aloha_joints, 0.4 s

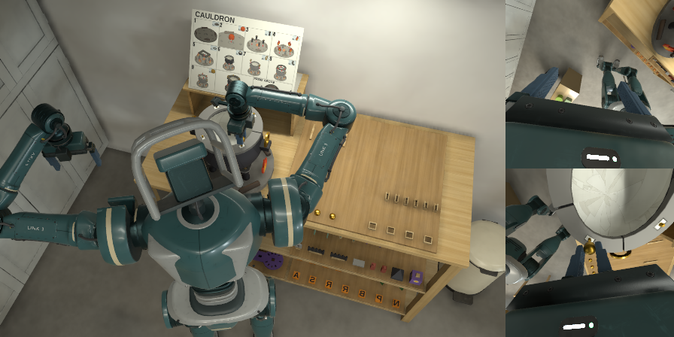R joints 100 38 -89 110 100 -94 5, 411 -124 300, -1 0 -100, 92 -38 -1, 21. L joints 135 83 -101 122 -66 115 -136, 299 364 402, 0 0 -100, 0 -100 0, 110. Torso joints 464. Base. Camera -483 -111 1469, 55 -3 -84, -10 -99 -4
[2.351, 1.455, -1.757, 2.130, -1.158, 2.012, -2.381, 1.00, 1.747, 0.660, -1.558, 1.917, 1.749, -1.639, 0.085, 0.19, 0.464, 0.000, 0.000, 0.000]

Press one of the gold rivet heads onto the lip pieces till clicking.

[2.351, 1.456, -1.757, 2.130, -1.158, 2.012, -2.381, 1.00, 1.720, 0.658, -1.571, 1.922, 1.719, -1.614, 0.086, 0.00, 0.464, 0.000, 0.000, 0.000]
